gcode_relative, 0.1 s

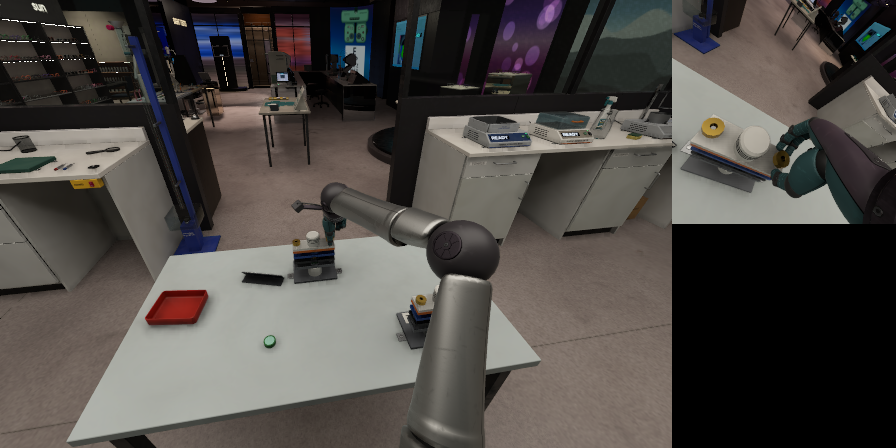R 724 -36 152, -1 0 -100, 97 -23 -1, 28, tips 16 26 124, 24 69 126, 6 69 125, -10 40 58, -22 40 53. Base. Camera 29 130 673, 81 -22 -54, -26 -97 0

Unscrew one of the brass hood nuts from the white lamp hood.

G91 G1 X0.2 Y0.5 Z0.3 A-0.2 B-0.2 C-7.8 S19.2
M100 (thumb) -0.5 2.3 0.5
M100 (index) -0.5 -3.2 0.0
M100 (middle) 0.0 -2.8 0.0
M100 (ring) 0.0 0.0 2.7
M100 (little) 0.6 -0.5 2.1
